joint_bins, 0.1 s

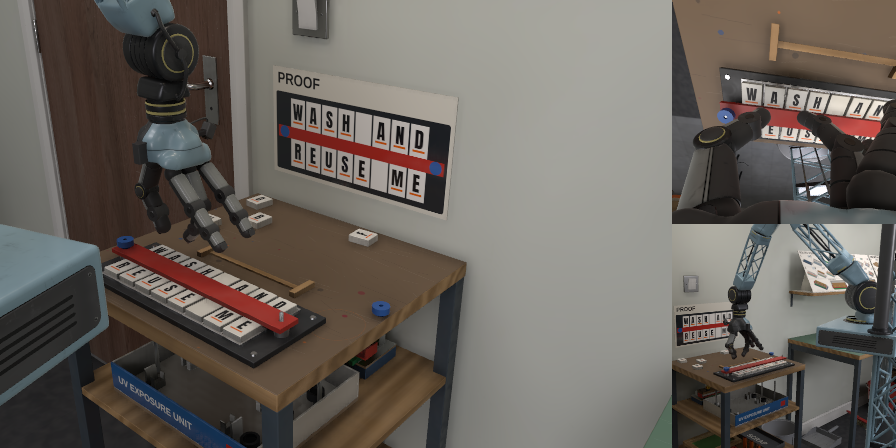R joints -35 39 -27 120 36 29 82, 604 123 91, 1 0 -100, -20 -98 0, 36, tips 0 -31 176, 30 124 157, 0 29 178, -30 123 159. Torso joints 552. Base. Camera -215 -483 524, 85 34 -40, 38 -92 2

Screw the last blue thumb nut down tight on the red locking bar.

139 126 136 128 117 125 99 60 128 128 128 128 128 128 128 128 128 128 128 128 128 128 128 128
